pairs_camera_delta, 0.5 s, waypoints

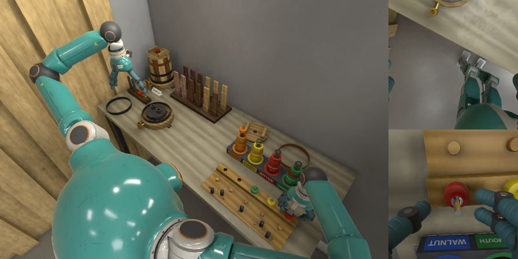R 369 307 840, 5 68 73, -71 -49 51, 47, tips 0 -33 145, 12 31 146, -12 31 147. L -280 -179 955, 5 69 72, 94 20 -26, 126, tips 0 75 145, 12 -74 147, -12 -74 147. Base. Camera 1726, -5 -69 -72

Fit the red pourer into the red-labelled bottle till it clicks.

R: position x=+1 y=+16 z=+17 grip=-16 thumb thumb_x=+0 thumb_y=+8 thumb_z=+0 index index_x=+0 index_y=-8 index_z=+0 middle middle_x=+0 middle_y=-10 middle_z=+0 | L: position x=+1 y=+0 z=+0 | base forward=+0 left=+0 turn_left=+0.0
